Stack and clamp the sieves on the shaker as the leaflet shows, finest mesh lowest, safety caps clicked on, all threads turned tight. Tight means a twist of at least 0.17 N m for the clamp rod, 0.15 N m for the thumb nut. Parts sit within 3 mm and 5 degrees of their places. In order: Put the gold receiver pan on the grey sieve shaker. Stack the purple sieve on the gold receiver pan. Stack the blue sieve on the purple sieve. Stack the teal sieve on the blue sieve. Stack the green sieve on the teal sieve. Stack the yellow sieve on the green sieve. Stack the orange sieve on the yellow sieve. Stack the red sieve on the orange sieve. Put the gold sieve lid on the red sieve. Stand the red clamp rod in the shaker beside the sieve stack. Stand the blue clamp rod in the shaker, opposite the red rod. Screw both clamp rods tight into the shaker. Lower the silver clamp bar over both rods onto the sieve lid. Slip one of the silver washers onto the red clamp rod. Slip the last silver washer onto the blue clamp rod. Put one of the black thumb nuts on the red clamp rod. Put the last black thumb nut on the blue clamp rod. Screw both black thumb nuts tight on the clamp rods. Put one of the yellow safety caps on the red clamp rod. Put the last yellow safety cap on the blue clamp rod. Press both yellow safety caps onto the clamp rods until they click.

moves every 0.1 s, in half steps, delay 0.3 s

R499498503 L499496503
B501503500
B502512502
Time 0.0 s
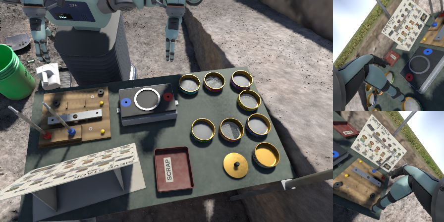C562 R402644384500600500498500400081t513490603i518589604m503590605e328591397 L510642389500600500502500600081t513510603i518411604m503410605e536638468

B504524503
L507502501 B506536505
B508546506
B510554507
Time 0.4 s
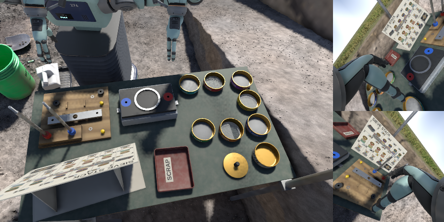C562 R404644384500600500498500400081t513490603i518589604m503590605e331591396 L512641389501600500502500600081t513510603i518411604m503410605e538638468

B511559508
R498496501 B511562509
B511563509
B510561508
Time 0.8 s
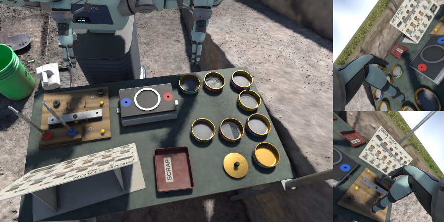C562 R428644379500600500500500400081t513490603i518589604m503590605e351591391 L536642387500600500500500600081t513510603i518411604m503410605e558639467

B509555507
B509549506
B508540505
B505529504
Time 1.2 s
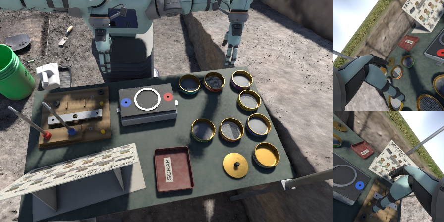C562 R459644375499600500503500400081t513490603i518589604m503590605e381590385 L566642385500600500497500600081t513510603i518411604m503410605e585639466

B503517503
R492496506
hold
hold
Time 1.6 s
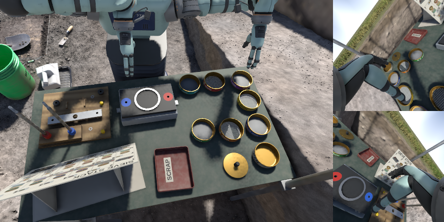C562 R476644372499600500504500400081t513490603i518589604m503590605e400591381 L583642384500600500496500600081t513510603i518411604m503410605e603638465

hold
hold
hold
hold
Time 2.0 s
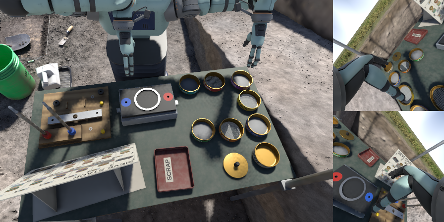C562 R475643373500600500504500400081t513490603i518589604m503590605e401591380 L582641385500600500496500600081t513510603i518411604m503410605e605638465

hold
hold
hold
hold
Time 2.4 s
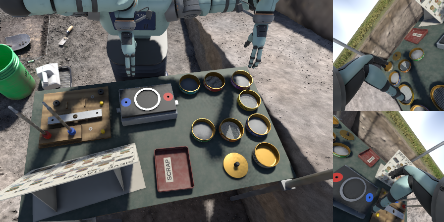C562 R476644372500600500504500400081t513490603i518589604m503590605e402590380 L584642385500600500496500600081t513510603i518411604m503410605e605638465

R497498503502500499500
R496500506506502498500
R493504509510506493500e489502500
R492508512518508490500e482500503
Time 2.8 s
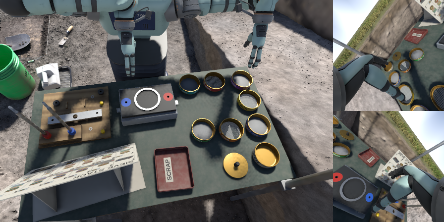C562 R476644373500600500504500400081t513490603i518589604m503590605e402591380 L583642385500600500496500600081t513510603i518411604m503410605e605638465

R492508517523510488500e477502503
R491508521528514484500e475506502
R492508527535518481500e469506504
R494504533542522476500e466508506
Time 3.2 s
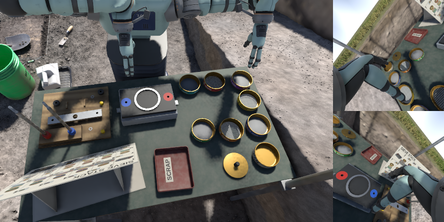C562 R475645375505599511500511401081t513490603i518589604m503590605e400591381 L583642385500600500496500600081t513510603i518411604m503410605e605638465

R498498536547526472500e462510507
R503490538551532467500e456510510
R507480538558540462500e455510512
R512466534563546460500e450512515
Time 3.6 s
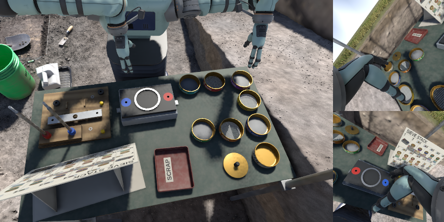C562 R475647382524590535490539408081t513490603i518589604m503590605e393592382 L583642385500600500496500600081t513510603i518411604m503410605e605639465

R515450526571552457500e449514517
R516436513576560453500e448520520
R517420493579568451500e444518526
R510408472587574450500e444520528
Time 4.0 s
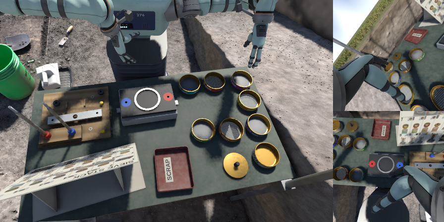C562 R478642389556563555482573434081t513490603i518589604m503590605e383593385 L583642385500600500496500600081t513510603i518411604m503410605e605638465

R499402446593578448500e444520532
R481402419597582448500e444520537
R457412394601586446500e447526538
R433426377603588446500e446526542
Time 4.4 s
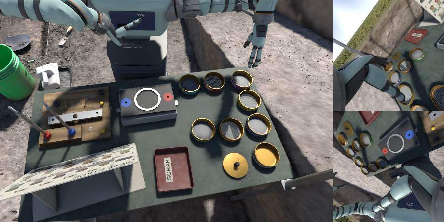C562 R483621385596497529501600505081t513490603i518589604m503590605e371597391 L583642384500600500496500600081t513510603i518411604m503410605e605639465

R404450367607588446500e448528546
R381478368608586443500e453526548
R362506378610586441500
R351532400607582444500
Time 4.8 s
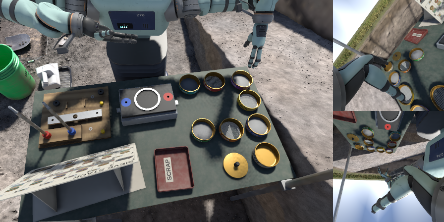C562 R472603358581468450557562553081t513490603i518589604m503590605e359601399 L583642385500600500496500600081t513510603i518411604m503410605e605638465

R358540432594576449500
R383518469571568463500e479510542
R409492501549556483500e486502534
R428484526539546499500e490498528
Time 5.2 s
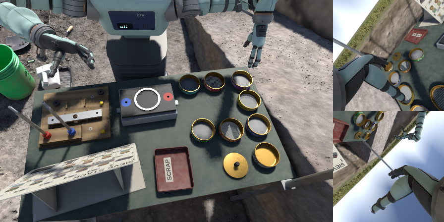C562 R441608332525509404597491524081t513490603i518589604m503590605e350606411 L583642385500600500496500600081t513510603i518411604m503410605e605638465

R439490545537536506500
R449498559538526508500
R454508565541518509500
R450528562549518499500
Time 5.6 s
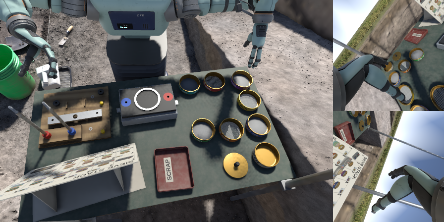C562 R420609333490544411596479479081t513490603i518589604m503590605e346607419 L583642385500600500496500600081t513510603i518411604m503410605e605638465

R443554555560524483500
R440570549566530472500
R447568549564532466500
R457556548558528469500
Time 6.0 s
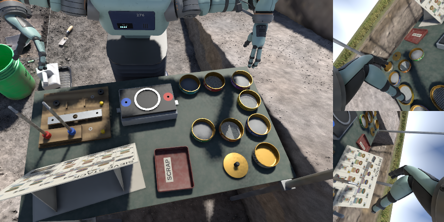C562 R409615347478571434591491459081t513490603i518589604m503590605e344608426 L583642385500600500496500600081t513510603i518411604m503410605e605638465

R469544546549522473500e492520517
R480532539540516477500e493520514
R487522531532512482500e495514509
R492514523523508488500
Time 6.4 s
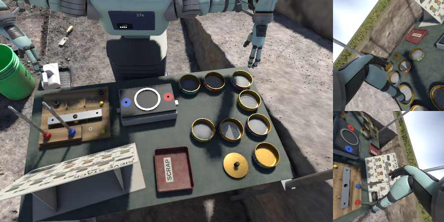C562 R399631358488597477578495437081t513490603i518589604m503590605e341613433 L583642385500600500496500600081t513510603i518411604m503410605e605638465

R495506515512506493500
hold
R499498503502500499500
hold
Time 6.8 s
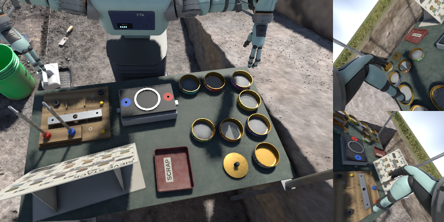C562 R397635364499600498572499431081t513490603i518589604m503590605e340617436 L583642385500600500496500600081t513510603i518411604m503410605e605638465

hold
hold
hold
hold
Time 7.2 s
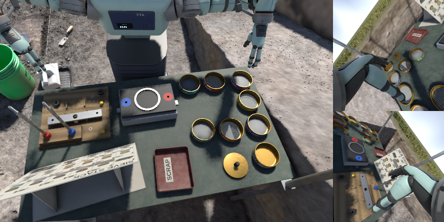C562 R396636365500600500571500430081t513490603i518589604m503590605e340617436 L583642385500600500496500600081t513510603i518411604m503410605e605638465

R500494504
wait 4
L497498499500502500500
L493502494501504502500
L487506490501506502500e502502484
L482508484501510502500e503506477
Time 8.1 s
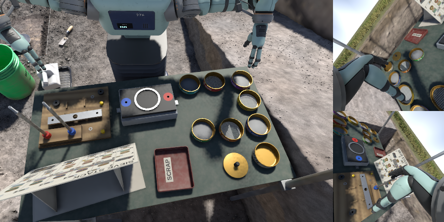C562 R397636365500600500571500430081t513490603i518589604m503590605e340617436 L583642385500600500496500600081t513510603i518411604m503410605e605638465

L477512477503514503500e504504468
L470514471504516505500e504502464
L465516469503518503500e503498462
L462516466503520503500e503494460
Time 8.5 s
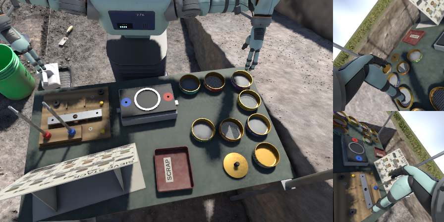C562 R397636365500600500571500430081t513490603i518589604m503590605e340617436 L581643382499600501501499600081t513510603i518411604m503410605e605639462

L459516465505522502500e502492454
L459518465504522500500e499488451
L460518463504522498500e499488451
L463518464504522498500e495480452
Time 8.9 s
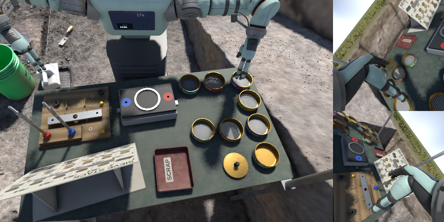C562 R397636365500600500571500430081t513490603i518589604m503590605e340617436 L573647375497600505514495599081t513510603i518411604m503410605e606638454

L466514466505520496500e495474457
L473514468504518494500e493468462
L483512470501514493500e490464465
L495510472501510491500e491462478
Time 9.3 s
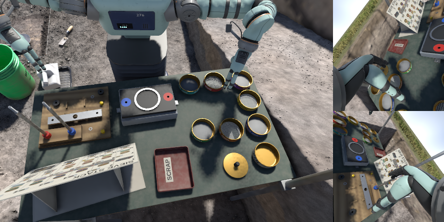C562 R397636365500600500571500430081t513490603i518589604m503590605e340617436 L565652366499599510531491595081t513510603i518411604m503410605e605635443

L507506475501508491500e490462482
L521504478501506491500e492464491
L533502482499502492500e492460501
L545502488497496493500e492466508
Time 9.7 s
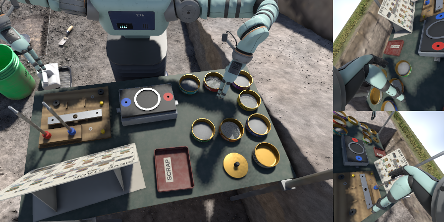C562 R396636365500600500571500430081t513490603i518589604m503590605e340617436 L561655359506599513540486590081t513510603i518411604m503410605e603626436

L554498494495494493500e494472516
L562498498496492495500e494478522
L569498503494488496500e498482525
L569500510493488499500e499488529
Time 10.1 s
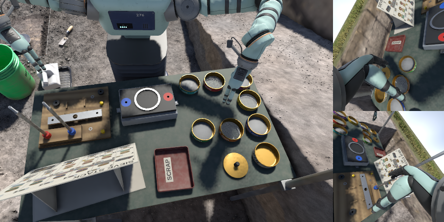C562 R396636365500600500571500430081t513490603i518589604m503590605e340617437 L568656354513598512541483590081t513510603i518411604m503410605e601617437

L569504514494488500500e502496530
L568510517494486502500e502502530
L563514521493486505500e502508530
L557518522493488505500e504514529
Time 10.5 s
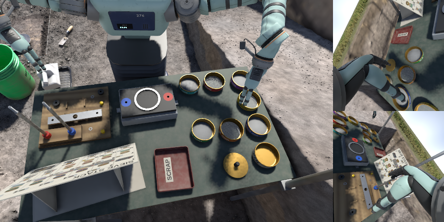C562 R396636365500600500571500430081t513490603i518589604m503590605e340617436 L583657354514599509533487593081t513510603i518411604m503410605e600613443

L550520520494490507500e504516524
L542524521494492507500e504520520
L535526520494492507500e503520518
L527526517496492506500e503518516
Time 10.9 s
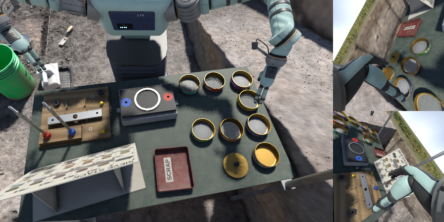C562 R397636365500600500571500430081t513490603i518589604m503590605e340617436 L597660358510599505525492597081t513510603i518411604m503410605e601614451

L521524513498494505500e502518510
L515520511498496505500e502516506
L510516509498498505500e501512508
L506512508497498503500e502508504
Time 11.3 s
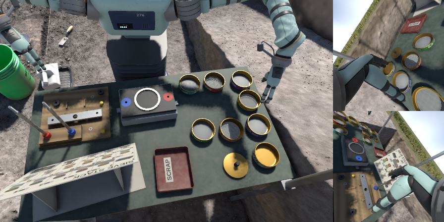C562 R397636365500600500571500430081t513490603i518589604m503590605e340617436 L604666362504600502519497598081t513510603i518411604m503410605e602618456

L502506506
hold
hold
hold
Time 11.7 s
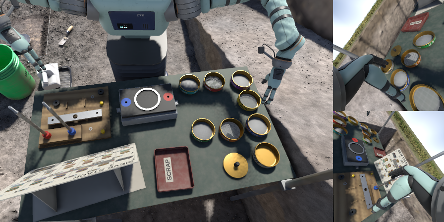C562 R397636365500600500571500430081t513490603i518589604m503590605e340617436 L607671363500600500517500599081t513510603i518411604m503410605e602622458

hold
L500496504
L500494504
hold
L499494503
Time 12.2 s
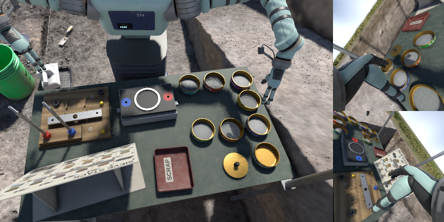C562 R397636365500600500571500430081t513490603i518589604m503590605e340617436 L607671363500600500517500599081t513510603i518411604m503410605e602622458

hold
hold
hold
Lt500504499i500495498m500498499
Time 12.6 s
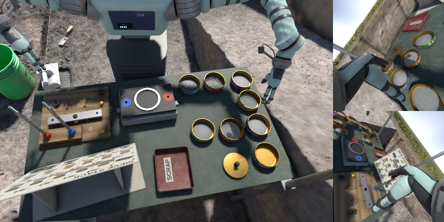C562 R397636365500600500571500430081t513490603i518589604m503590605e340617437 L607671364500600500517500599081t513510603i518411604m503410605e602622459

Lt499511494i500488493m500491495
Lt500516490i500485490m500486491
Lt500516488i500485489m500485490
Lt500511491
Li500493494m500492494
Lm500495496
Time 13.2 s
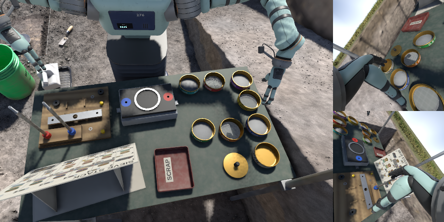C562 R397636365500600500571500430081t513490603i518589604m503590605e340617437 L607671364500600500517500599081t512520598i518401600m503402601e602622459

Lt501501499
R499504498498500501500t500501500i500499500 L500502494500498500500t501500500i500501500m500500499
R499522487495498504500t500508502i500495501m500497500 L504514472500488500500i500501500
R498542475493496505500t500503501i500498501 L509526449500480500500t500499500i500502501
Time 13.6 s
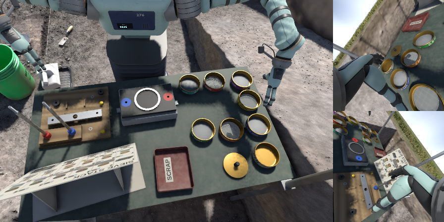C562 R397636365500600500571500430081t513490603i518589604m503590605e340617436 L607671364500600500517500599081t512531590i518390591m503390592e602622459

R497560462490494507500i500499501m500496500 L515540427500472500500t500496503i500504503m500501501
R495570458487492510500t500502500i500497500m500497500 L515546413500466500500t500498502i500502502m500502502
R496570460488492512500t500506501i500496501m500499500 L516548409500464500500t500495504i500503502m500502501
R496566465487492510500t500501500i500502499m500499500 L517548408497466499500t500501499i500499500m500500501
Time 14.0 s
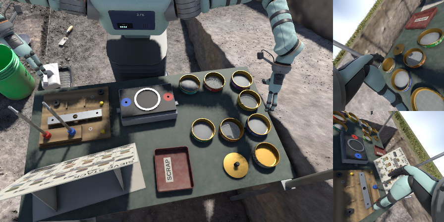C562 R396641362498600498572500431080t513494605i518586605m503588605e340617436 L608674358500600500509500600081t513531590i518391591m503390591e602619452

R498562470487492510500t500502500i500501499m500495500 L517548408497466497500t500499500i500501501m500500501
R499560472487494510500t500503500i500502499 L516550409499464498500t500493505i500506504m500503502
R498560470489494509500i500501499m500495500 L517550408499464498500t500499501i500502501m500503502
R496566471490494507500t500503499i500499498m500495500 L516546411499466498500t500498502i500503502
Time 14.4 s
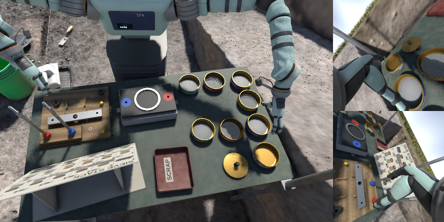C562 R396656352491599488576500436074t513497605i518581607m503585605e340615432 L612685338499600501483499599081t513527592i518394593m503392593e600616429

R497580473490496507500t500502499i500497498 L513540423497470499500t500504497i500498499m500500501
R497590477490496507500t500503499i500496498m500495500 L509528444497478497500t499500500i500501501m500501501
R496590486489494509500t500506500i500502500m500497500 L504512474498488496500t500491505i500507503m500505502
R491580489489494509500t500502500i500502500m500499500e515502453 L502500495499496498500t500500501i500499500m500501501
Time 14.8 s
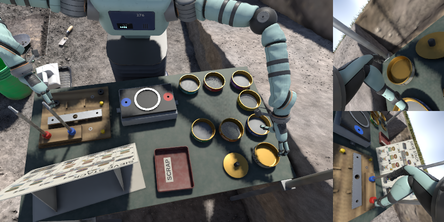C562 R395671345485597480580500439066t513500605i517579607m504579605e342614427 L616696318499600501458498591081t513525594i518397595m503394595e591623405

R478558474493496505500t500506501i500496500m500499500e517502452 Lt500502499i500497498
R468536455496498502500t500514500i500488500m500495500e514510455
R467524453t500499500i500499500m500499500
R472512464t500496500i500501500m500499500
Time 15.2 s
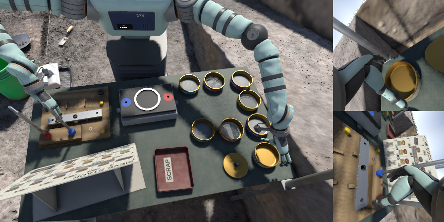C562 R394691340480594472582500443059t513505604i517578606m504575605e344615417 L617701310500600501449499586081t513521597i518400597m503397596e586629396

R486500482t500493500m500502500
R497496497m500501500
hold
hold
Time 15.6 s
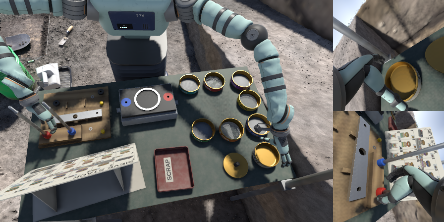C562 R387697331480594471582500443052t513508605i517573606m504573605e346617410 L617701309500600500449499586081t513525594i518396594m503395596e585629396

L496516502i500499500m500501500
L494534502t500497502i500501501m500502501
L497540503t500498501
L497536503t500497502i500503502
